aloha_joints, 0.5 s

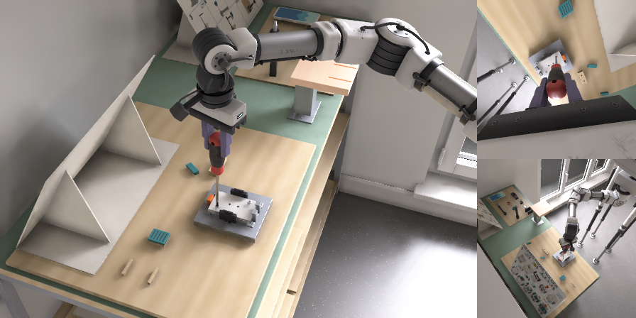R joints 35 101 -83 77 -80 99 -30, 830 48 1069, 0 2 -100, 96 -28 0, 31. Torso joints 678. Base. Camera 501 813 1841, 25 -67 -70, -94 -34 0
[0.613, 1.756, -1.446, 1.348, -1.405, 1.719, -0.528, 0.28, 0.678, 0.000, 0.000, 0.000]

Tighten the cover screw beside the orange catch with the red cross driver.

[0.624, 1.777, -1.471, 1.378, -1.389, 1.695, 0.314, 0.19, 0.678, 0.000, 0.000, 0.000]
